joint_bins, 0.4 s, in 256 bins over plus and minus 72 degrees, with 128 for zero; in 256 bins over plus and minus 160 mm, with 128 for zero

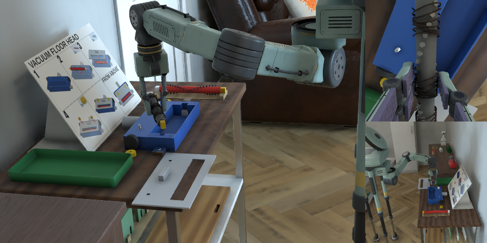R joints -71 109 78 113 -112 -93 19, 649 80 115, 0 -1 -100, -89 -45 0, 30. Torso joints 549. Base. Camera 123 1524 696, 28 -88 -38, -96 -27 -8

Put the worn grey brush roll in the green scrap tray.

119 130 135 113 129 129 109 0 127 128 128 128
